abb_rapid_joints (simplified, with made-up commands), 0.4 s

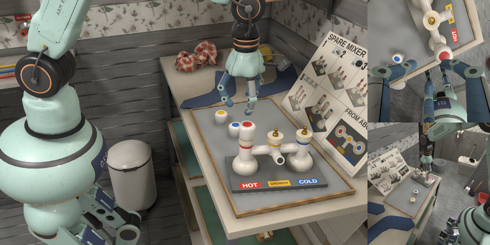R joints 7 20 96 1 57 131, 488 -59 211, 0 0 -100, -75 -66 0, 51, tips 0 -33 146, 29 17 147, -29 17 146. Torso joints 280. Base. Camera 366 -806 645, -4 84 -54, 100 1 -6
MoveAbsJ [6.9,19.9,95.9,1.2,56.7,130.9], v10, fine, tool0;
g_MoveTo 51.0;
Set_thumb [0.0,-33.4,146.5];
Set_index [29.1,16.8,146.7];
Set_middle [-28.8,17.0,146.1];
Set_torso [279.7];
Set_base [0.0,0.0,0.0];

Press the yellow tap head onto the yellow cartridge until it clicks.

MoveAbsJ [-3.0,19.6,101.8,-0.3,51.2,141.5], v300, fine, tool0;
g_MoveTo 50.8;
Set_thumb [0.0,-33.3,146.4];
Set_index [29.1,16.7,146.7];
Set_middle [-28.9,17.0,146.0];
